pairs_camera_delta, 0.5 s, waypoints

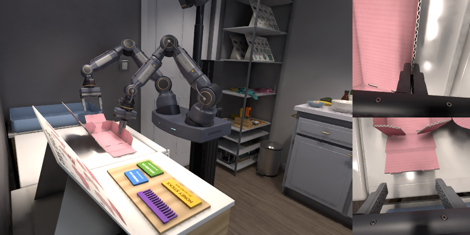R -497 -55 1262, 16 99 -1, -80 12 -59, 82. L -293 74 1123, -26 96 11, 76 13 64, 3. Base. Camera 1271, 5 -96 -27

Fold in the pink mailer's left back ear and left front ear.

R: position x=+0 y=+0 z=+0 rotation rx=+0.0 ry=+0.0 rz=+0.1 grip=-12 | L: position x=+0 y=+1 z=+0 rotation rx=-0.1 ry=+0.0 rz=-0.2 grip=+37 | base forward=+0 left=+0 turn_left=+0.0
